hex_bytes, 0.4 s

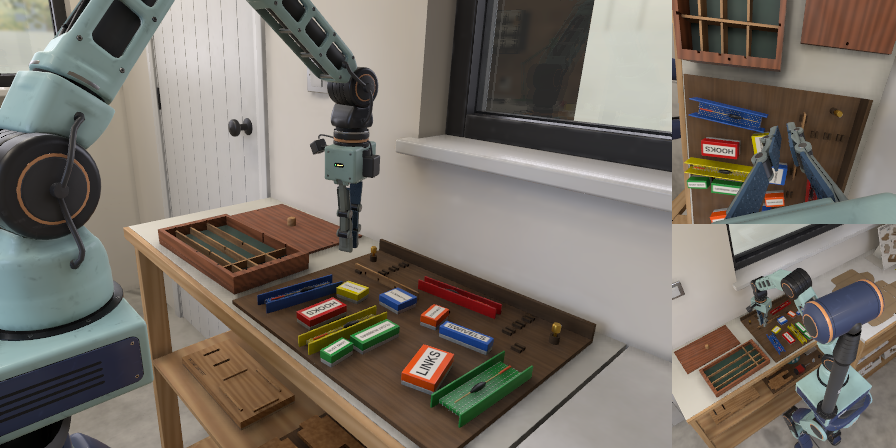R 29 339 867, 0 100 0, 45 0 89, 14. Base. Camera 433, 0 34 94, 100 -1 0

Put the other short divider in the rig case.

5EB86281C804801B91E60800800800
